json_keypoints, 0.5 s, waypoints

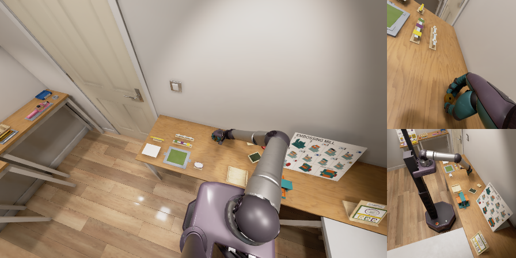R 600 145 817, 0 0 -100, 50 87 0, 20, tips 15 30 124, 24 64 125, 6 65 124, -10 40 62, -21 40 56. Base. Camera 11 174 1822, 53 16 -83, 28 -96 0
{"arm": {"points": [600.2, 145.2, 937.4, 590.1, 127.8, 817.4, 609.9, 162.1, 817.3], "thumb": [15.1, 30.1, 123.7], "index": [23.8, 64.5, 125.1], "middle": [5.6, 64.8, 124.5], "ring": [-9.7, 40.3, 61.7], "little": [-20.9, 40.0, 55.6]}, "base": [0.0, 0.0, 0.000]}

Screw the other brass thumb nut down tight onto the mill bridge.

{"arm": {"points": [597.7, 144.2, 954.6, 591.7, 133.2, 834.6, 604.0, 155.0, 834.6], "thumb": [16.8, 47.4, 118.3], "index": [22.3, 55.3, 122.3], "middle": [5.4, 57.0, 121.7], "ring": [-9.6, 40.8, 57.4], "little": [-21.2, 41.0, 52.0]}}
